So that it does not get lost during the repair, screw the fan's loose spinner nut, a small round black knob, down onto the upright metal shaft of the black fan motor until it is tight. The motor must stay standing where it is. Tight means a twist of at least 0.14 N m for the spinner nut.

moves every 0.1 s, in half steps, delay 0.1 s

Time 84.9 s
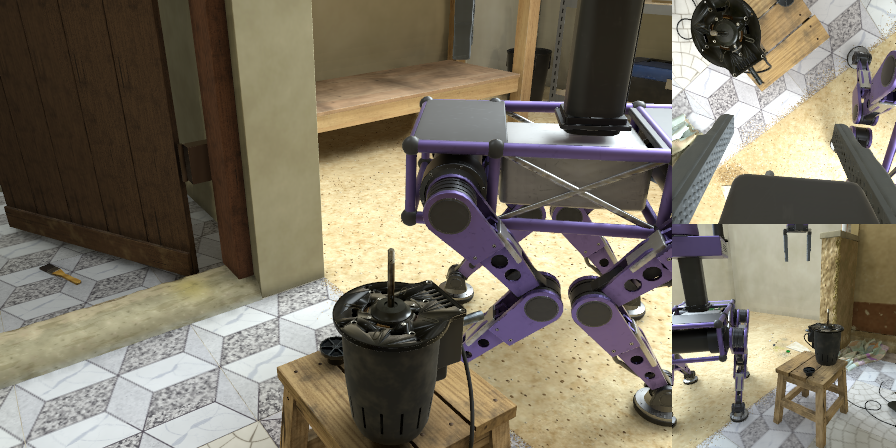C526 R533529418500600500523500597080e567401469

hold
R500506500
R500516500e500516500
R500526500e500528502
R500526500e500528502
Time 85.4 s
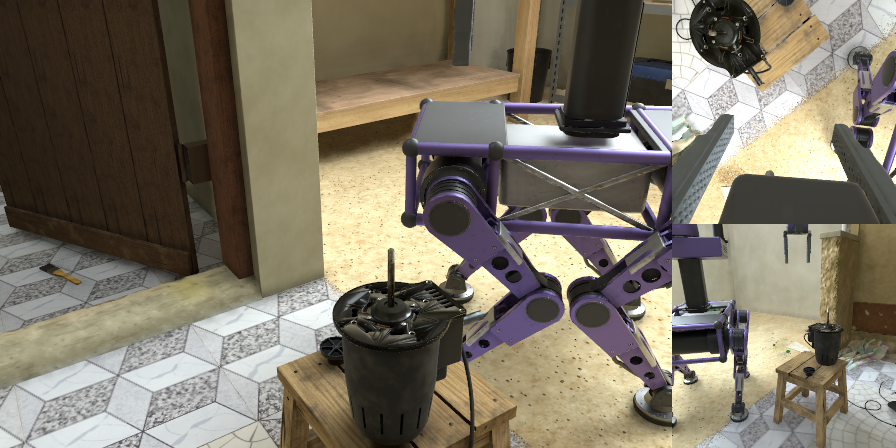C526 R533532418500600500523500597080e567402468

R500514500e500516500
hold
hold
R486520503500494502500
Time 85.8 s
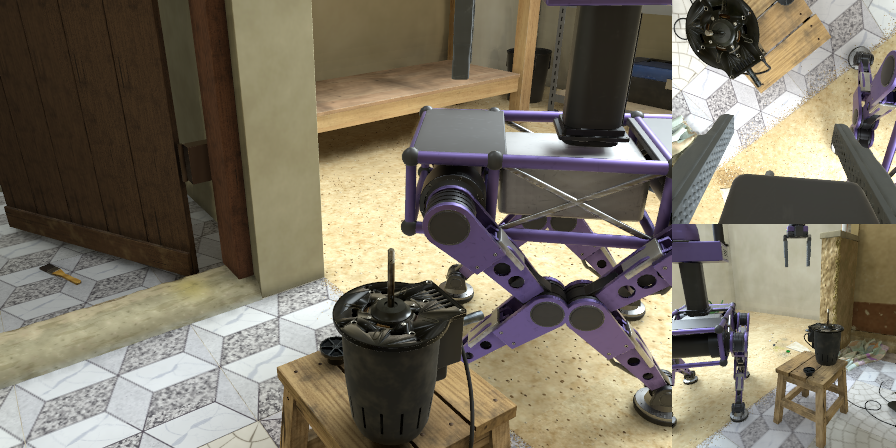C526 R533534418501600500523500597080e567406469

R469544507499486504500
R452570512498480509500
R440584517498474511500
R434594518498472511500
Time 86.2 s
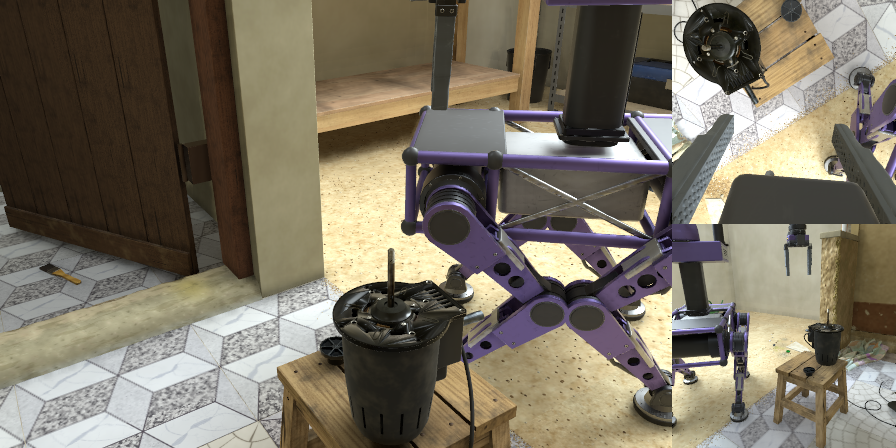C526 R523548421495600499509501600080e560415466

R434594516496472511500
R436596516496470511500
R438598515499470513500
R444600514499472513500
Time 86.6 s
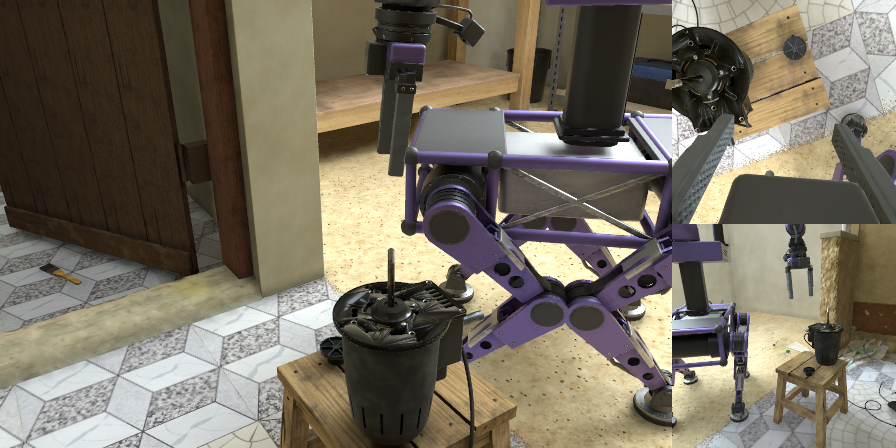C526 R511566424489599496490503599080e552427464

R449602511496472511500
R457606509496472511500
R467610507497472513500
R478612503497470513500
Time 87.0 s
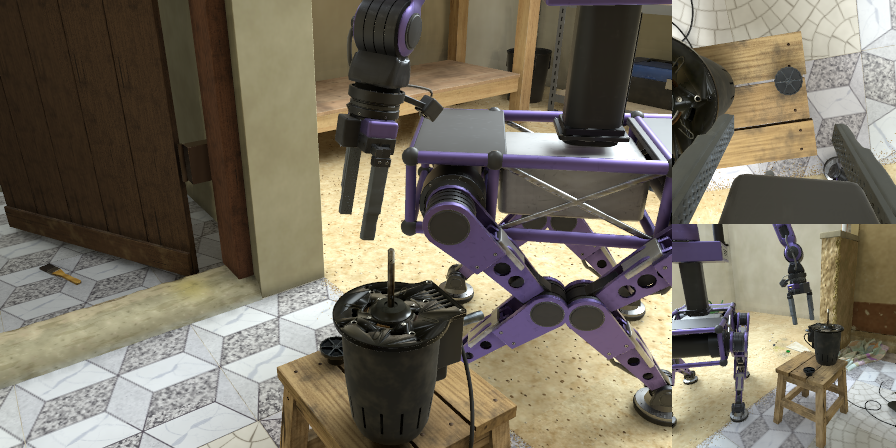C526 R501589427482598492469502595080e543446462

R489612498498472511500
R497600497498478509500
R500582498498484509500
R500560498
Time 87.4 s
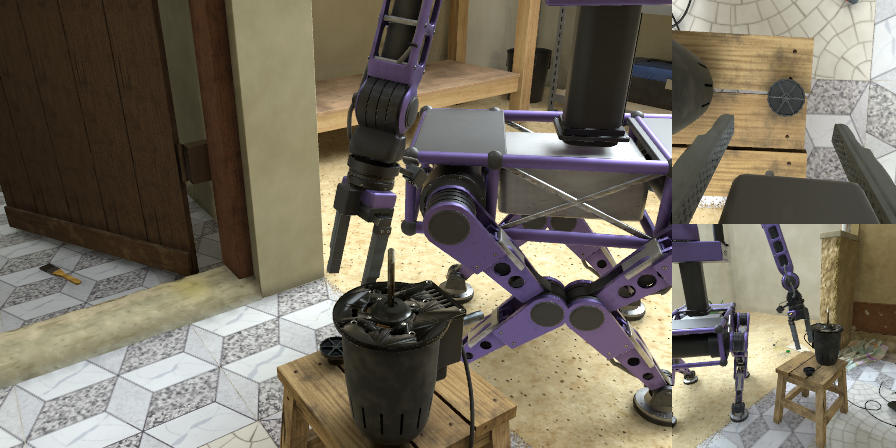C526 R499612427478597487451500587080e541468461

R500542498498496502500
R498522500
R500506500500500500500
hold
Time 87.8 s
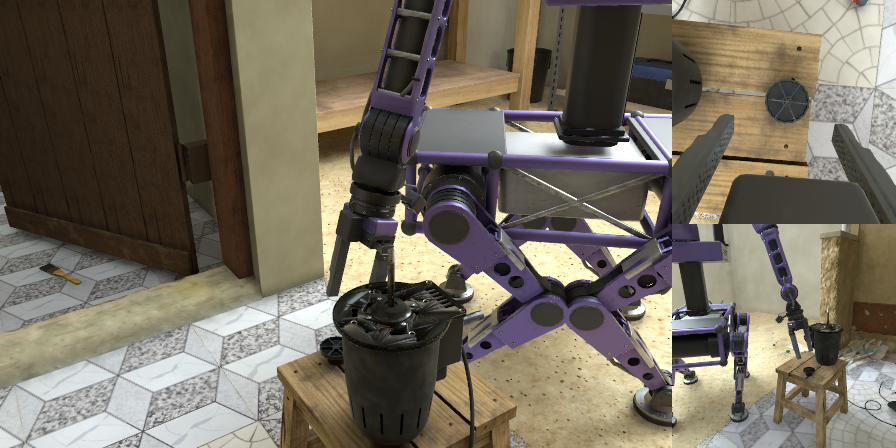C526 R499620427476596486449500586080e542478462

R500500500
R500502500500500500488
R496510499
R494522499500502500500
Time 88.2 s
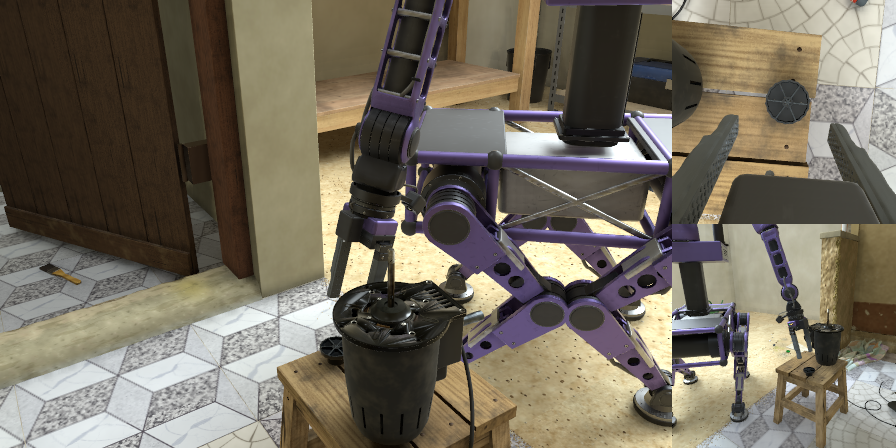C526 R499620427476596486449500586068e543478461

R489534498
R485542495500502500500
R484548493500502500500
R486546493
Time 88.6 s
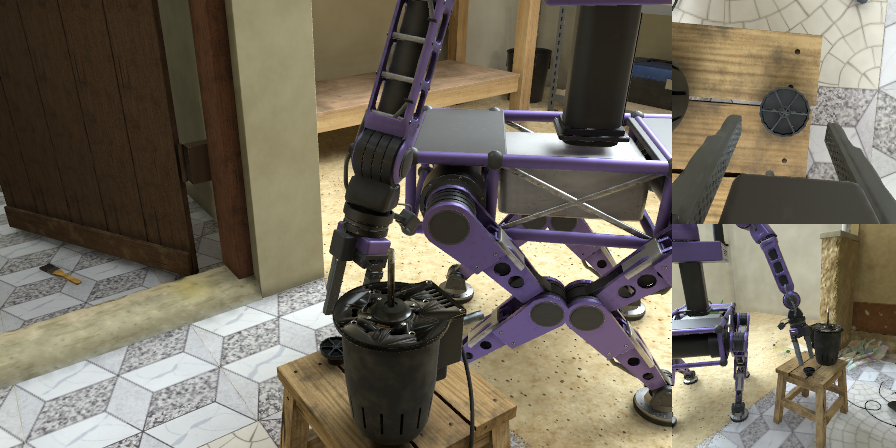C526 R496629426476596487450500587068e543491465

R487540495498502500500
R489534496
R493526497
R495518497500500502500
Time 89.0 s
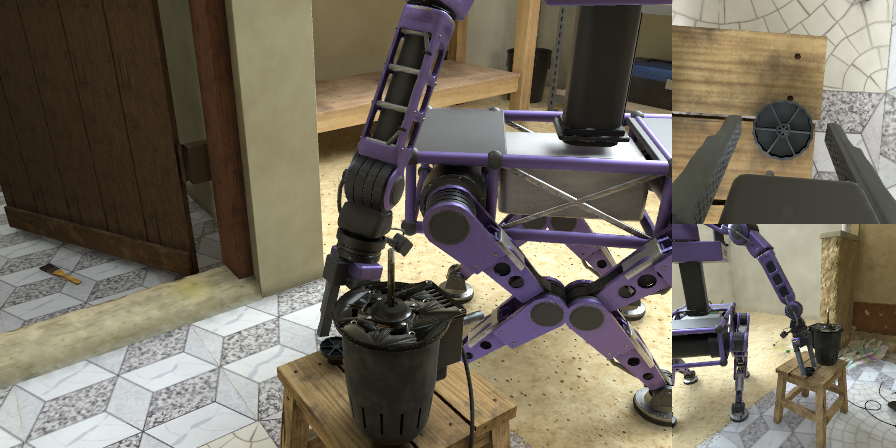C526 R494637425477596486451501587068e544503470

hold
hold
R498500500
hold
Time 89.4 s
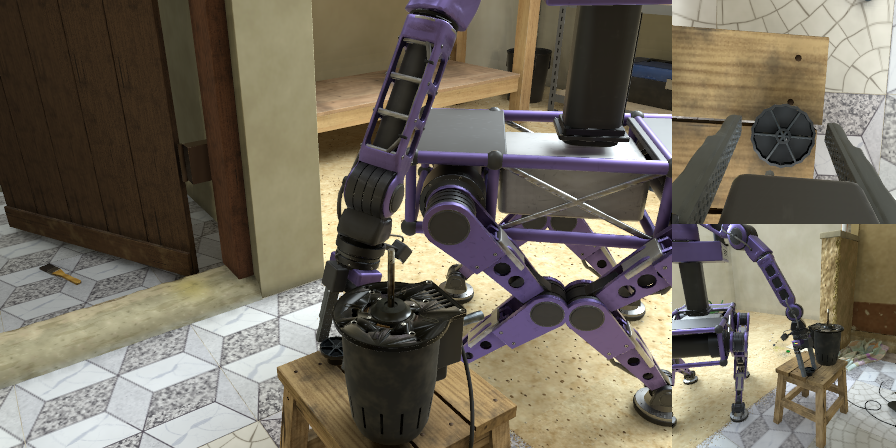C526 R493638425476596486451500587068e545505470

hold
R500500500500500500460
R500500500500500500460
R500500500500500500460
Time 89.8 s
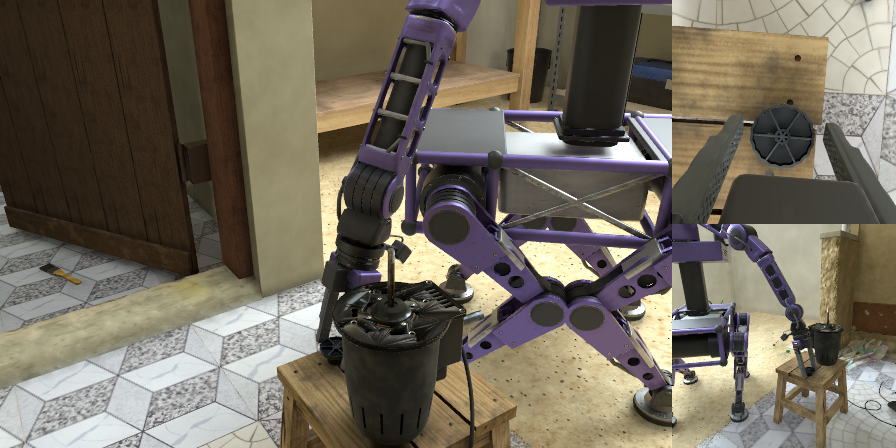C526 R493638425476596486451500587058e545505470

R500500500500500500460
R500500500500500500490
R500500500500500500490
R500500500500500500490
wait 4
R500476500
R500446500
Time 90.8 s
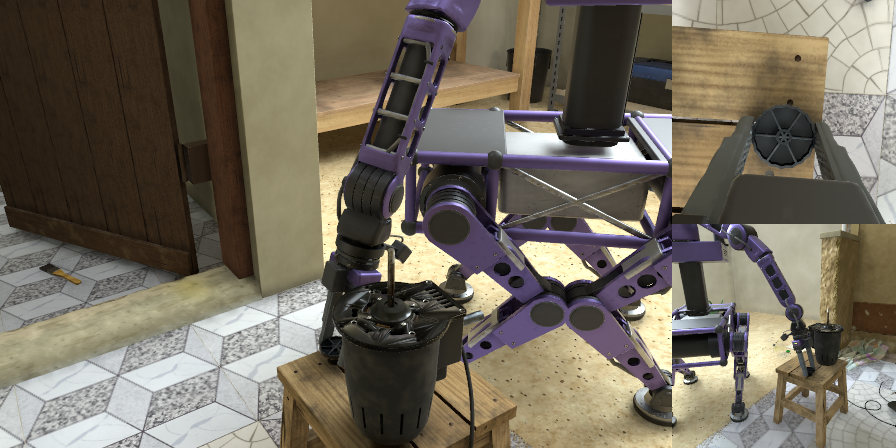C526 R493638425476596486451500587047e545505470

R502414498502500498500
R504396501503498495500
R502384500505498493500
R504384499506498490500
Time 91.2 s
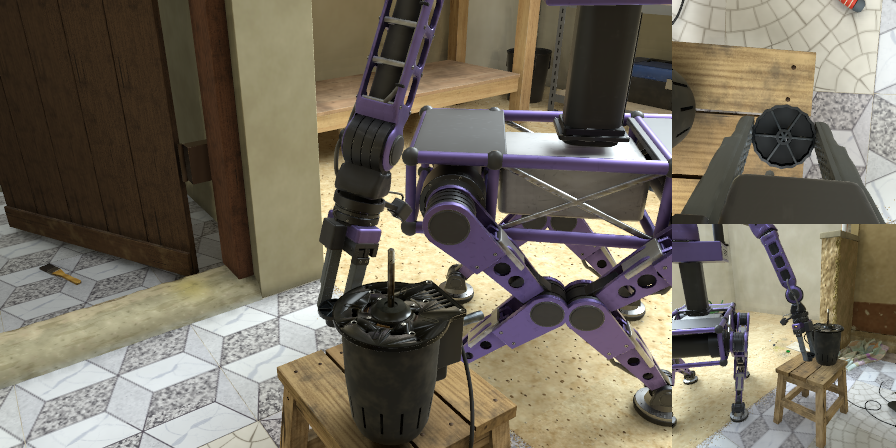C526 R493618425477596487450500587047e541483465

R509386492506498490500
R513386485506496490500
R518390471506496490500e500410510
R524396460506498490500e508424507
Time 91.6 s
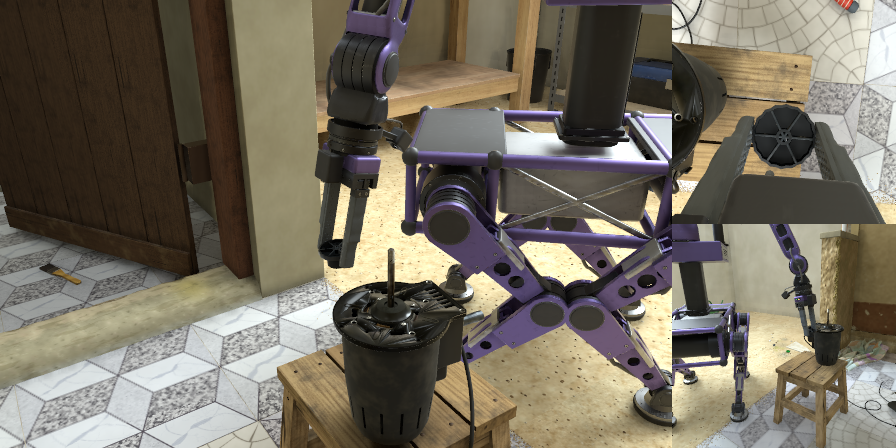C526 R495593422483598490449500586047e538459465

R529404447507498492500
R535412435507496492500
R539420424504496491500
R540428422504498491500
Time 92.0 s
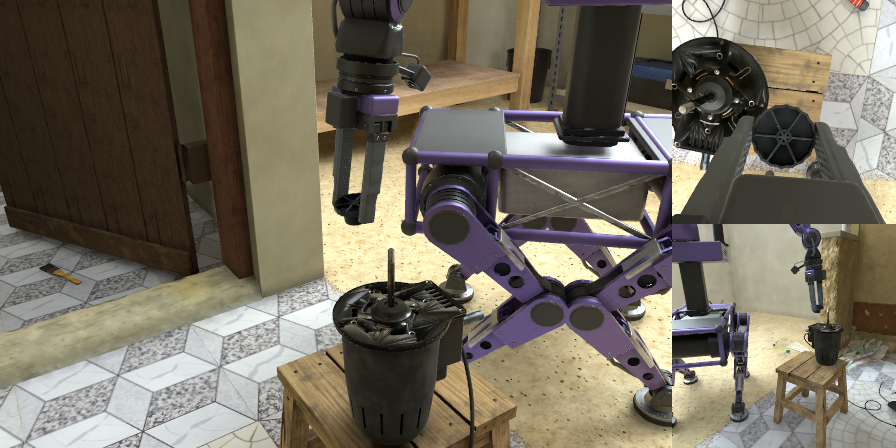C526 R502573410489599494447499585047e542445464

R538440430507498492500
R532452442505498493500
R522464458503498493500
R516474470503498495500
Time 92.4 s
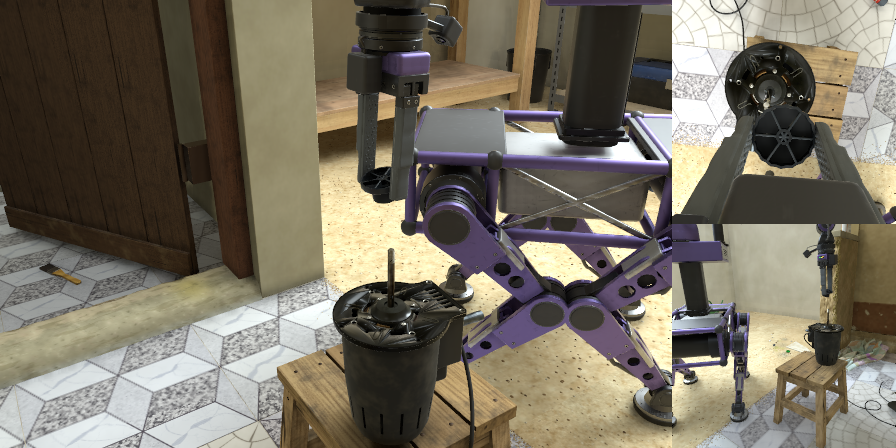C526 R509561396495600497445500584047e547444460

R509488484
hold
hold
hold
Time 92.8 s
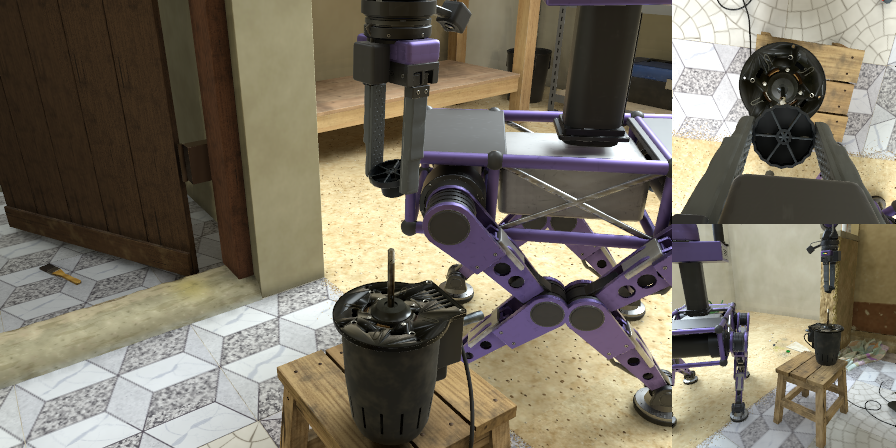C526 R511558393497600498445500583047e548445458

R495520497
R492542493
R492558493
R494558493
R497552497
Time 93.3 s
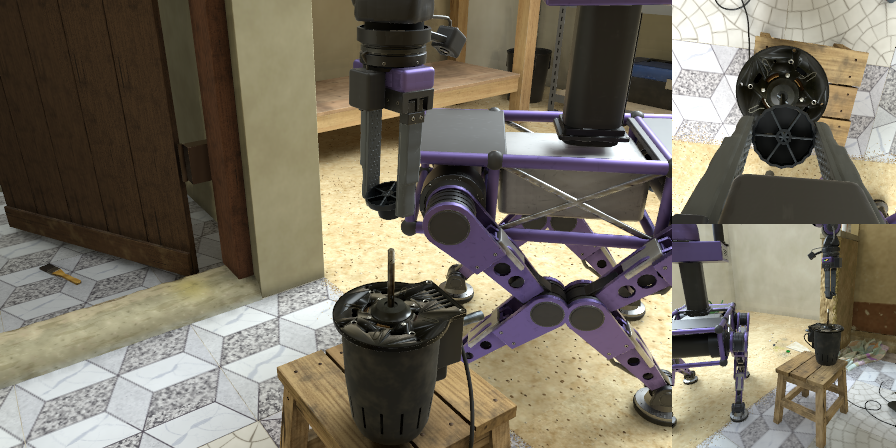C526 R510568392497600499445500583047e548456456

R498536498
R498518498
hold
R500500500
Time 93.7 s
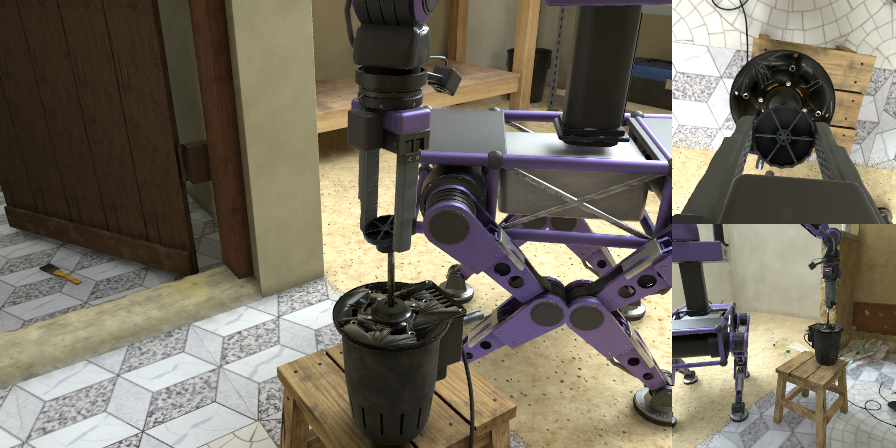C526 R509574391497600498445500583047e548460456

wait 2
R500500500
R500502500
R500504500
R500504500500500498500
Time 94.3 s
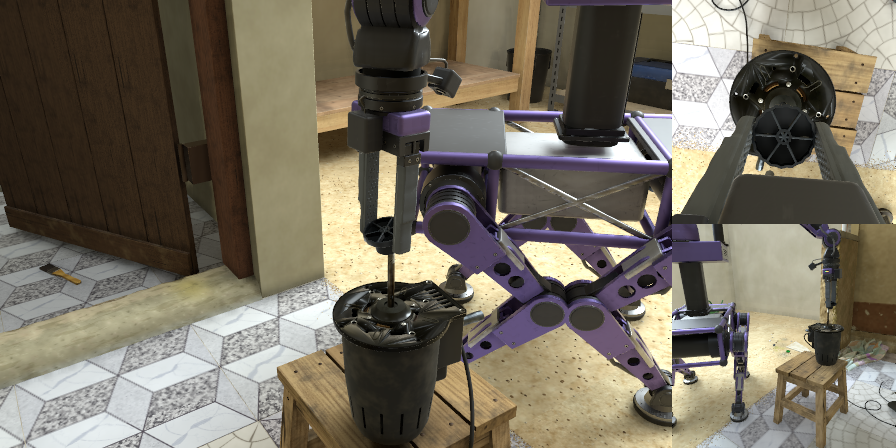C526 R509575391497600498445500583047e548461456

R500504500
R500504502
R502504500
R500504500
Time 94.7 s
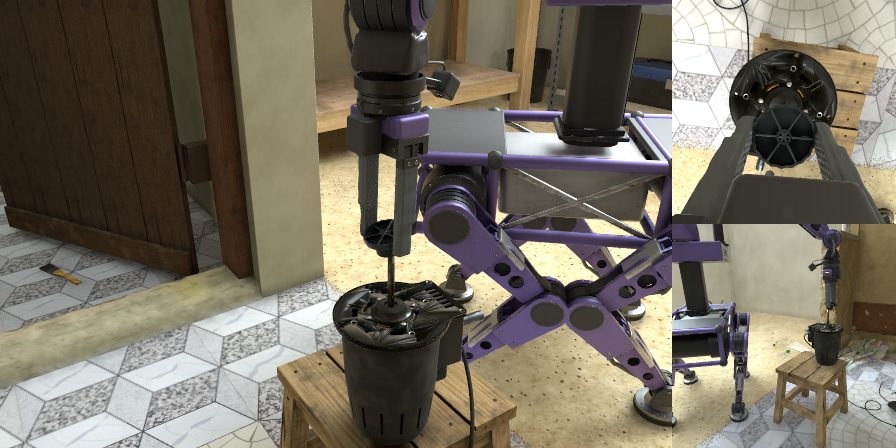C526 R509575392498600498445500583047e548462456

R500504500
R500500500
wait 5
R502500502
hold
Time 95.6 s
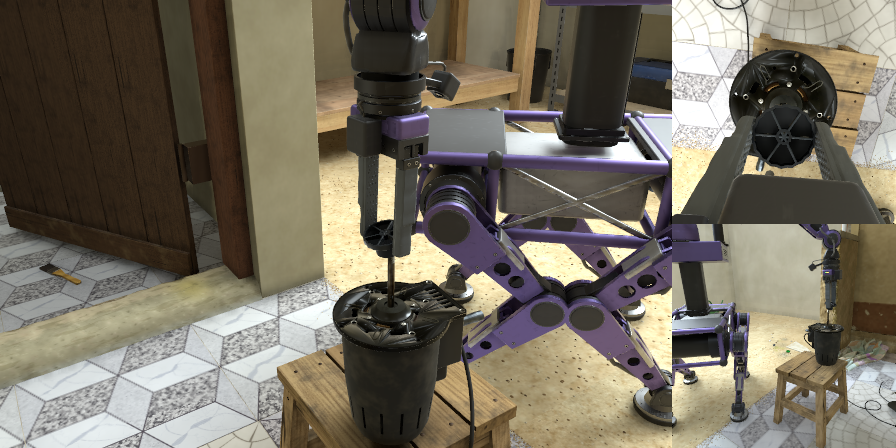C526 R509575392498600498445500583047e548461456

R502502502
R502502502
R505502503
hold
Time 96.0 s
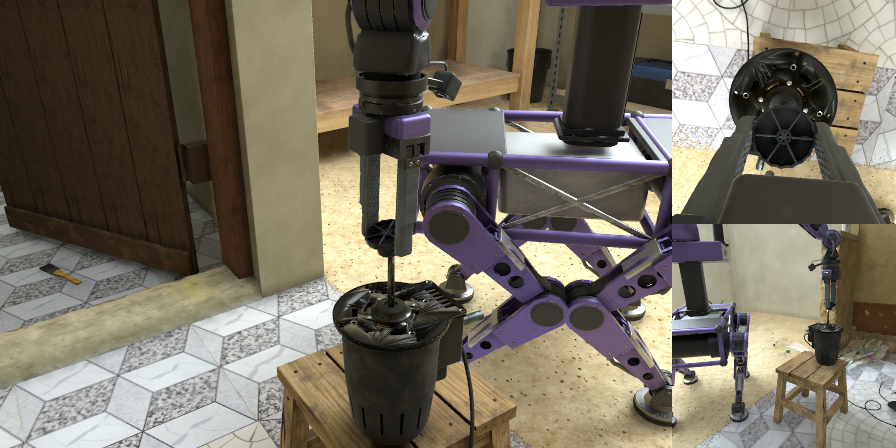C526 R510576392498600498445500583047e548461456

R502502502
R504502501500500500500
R504502501497500505500
R504502501492500512500
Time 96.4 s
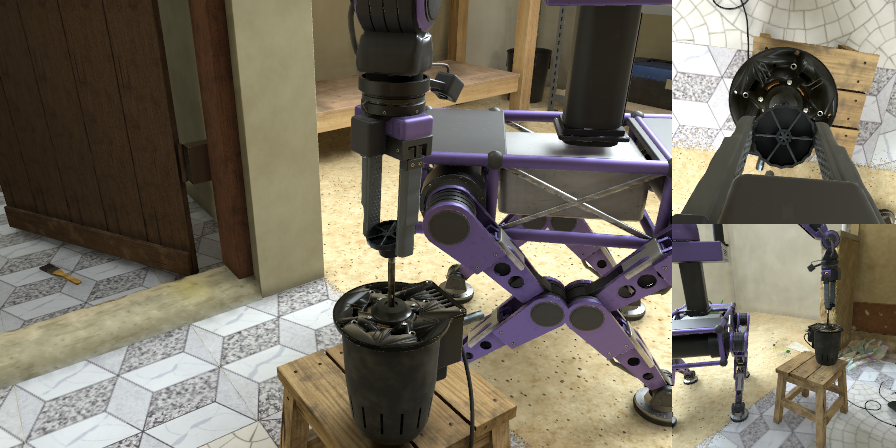C526 R510576392497600497445500583047e548460456

R502500502489500515500
R502500500489500517500
R502500500489500517500
R502500500489500515500
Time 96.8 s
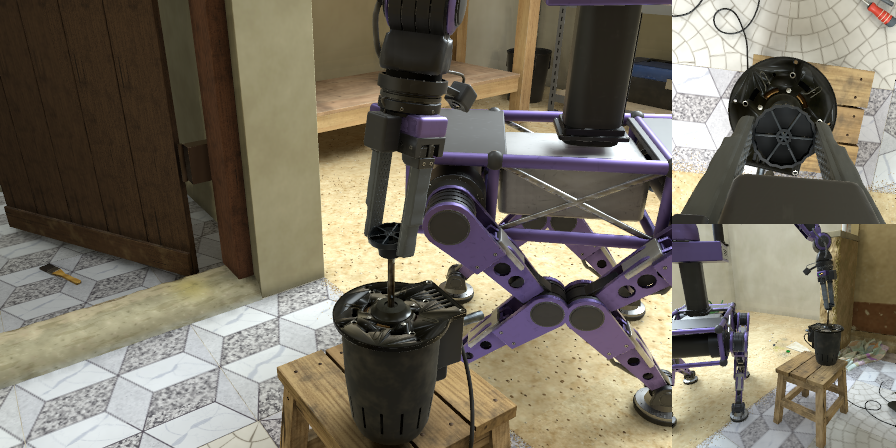C526 R510576392484598490445500583047e551453455

R502500500492500510500
R502500500495500507500
hold
hold
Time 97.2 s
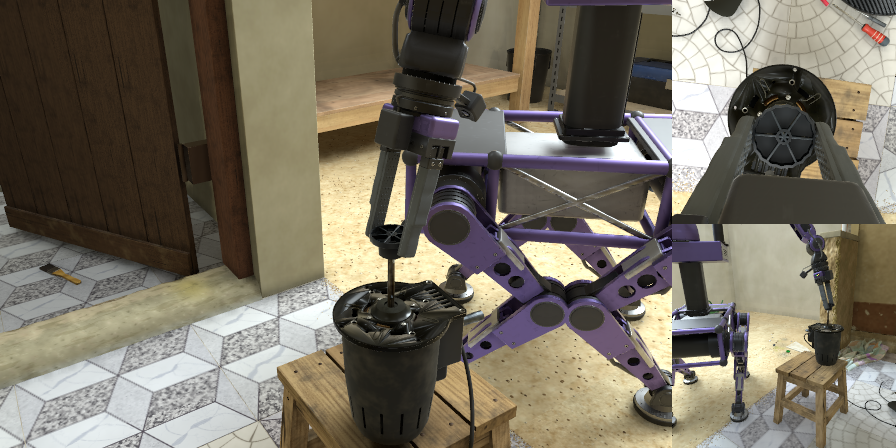C526 R510576392477596485445500583047e556448452

hold
R500502498
R500506498
R500508500
hold
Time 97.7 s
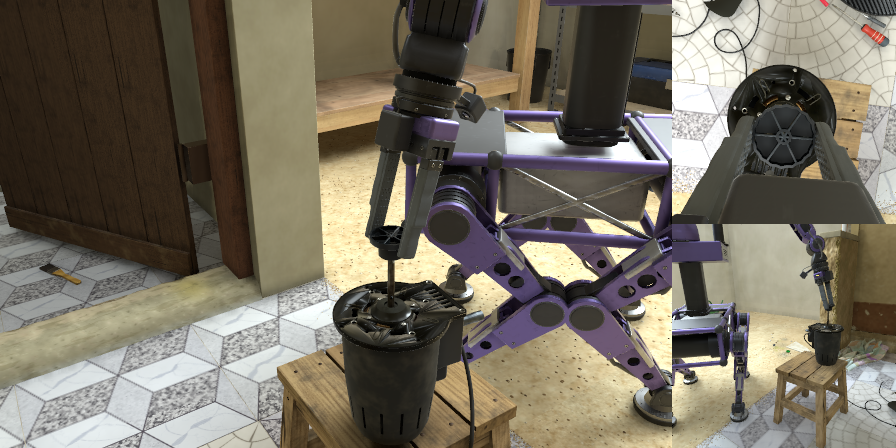C526 R510577392477596485445500583047e555449452

hold
R500500498500500498517
hold
hold
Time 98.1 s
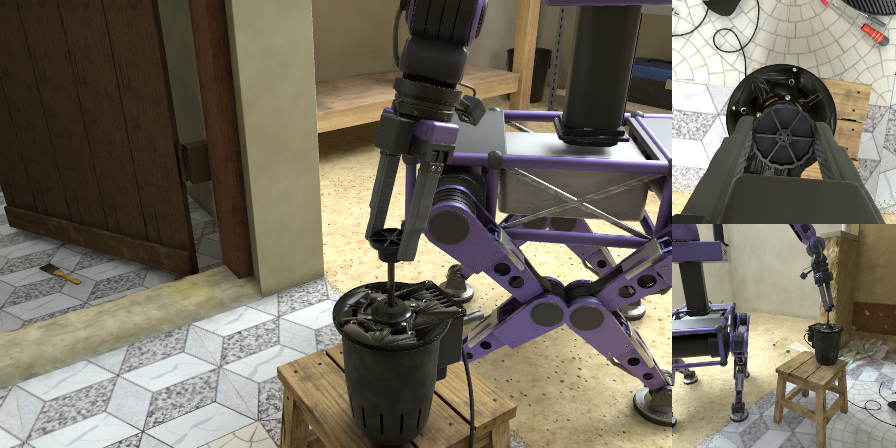C526 R510577392477596485445500583052e555450452

hold
R500502502
R500508502500504492500
R500516500502508483500
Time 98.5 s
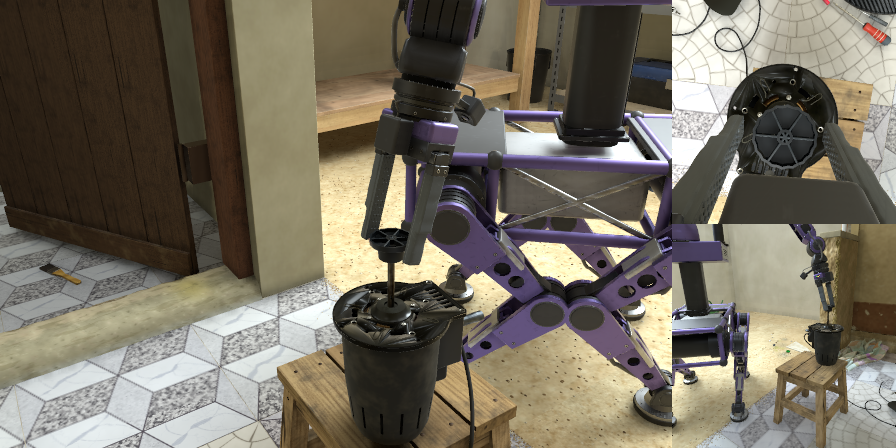C526 R510578392480597485446501584064e554451453

R502524500502512473500
R505530497501514465500
R507532496500516461500
R513532493498514462500
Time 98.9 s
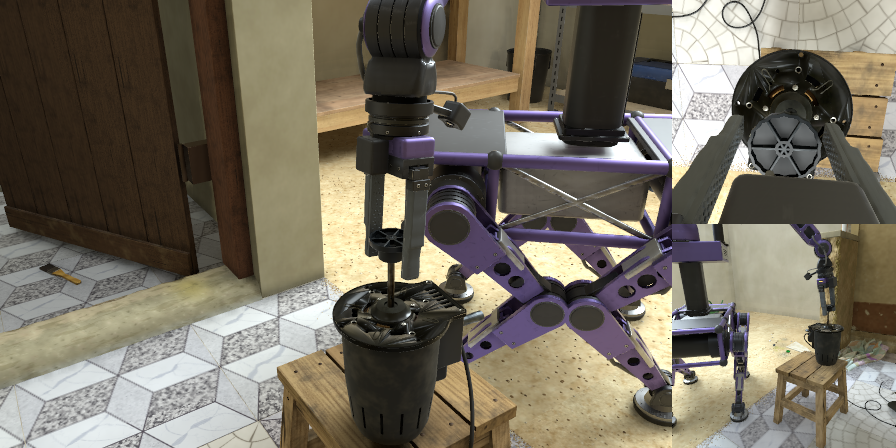C526 R512584392502599487456512589064e544464459

R517530492496514462500
R519528494496512462500
R519522494495508468500
R515516495495506478500
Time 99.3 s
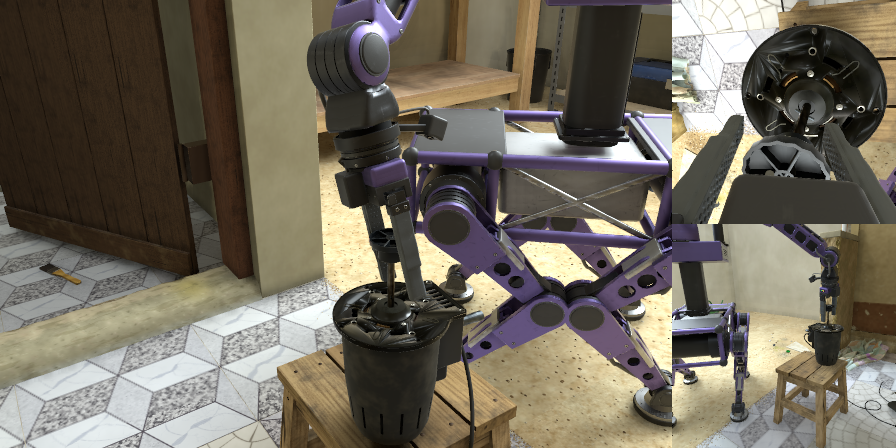C526 R515589390525596484468524592064e542480462

R507508496497504488500
hold
hold
hold
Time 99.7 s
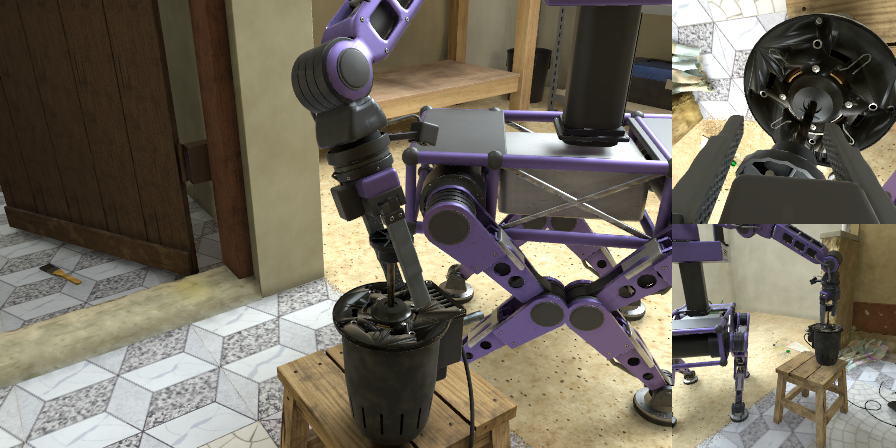C526 R517591390532593482472528592064e545491463

R502500500500500500490
R504502499500500500481
hold
hold
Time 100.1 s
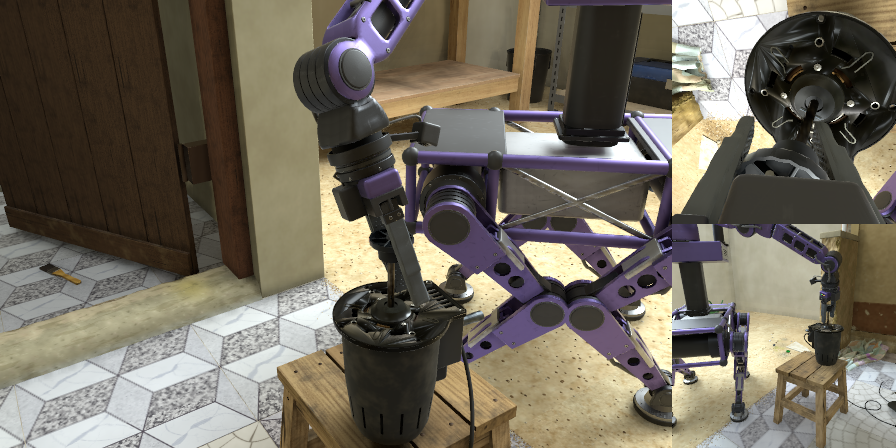C526 R517591390532593482472528592047e545491463

R502500500500500500497
hold
hold
hold
R497502497499502504500
